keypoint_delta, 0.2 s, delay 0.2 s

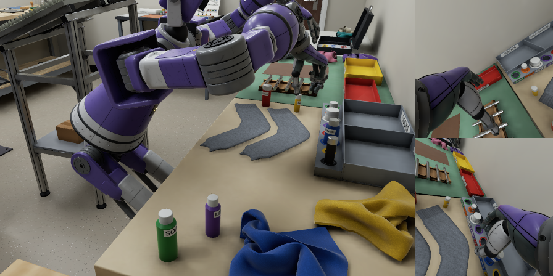R 281 302 919, 1 100 0, 91 -1 41, 44, tips 15 18 124, 24 76 125, 6 76 125, -10 40 66. L 334 228 1272, 0 100 0, -97 0 26, 96, tips 15 12 123, 21 -106 124, 4 -106 125, -12 -107 122. Base. Camera 455, 0 45 89, 100 0 0

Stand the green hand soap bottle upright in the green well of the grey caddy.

R451497435491499502504500493t500499500r500500499 L500500500500500500500500500 B500500500
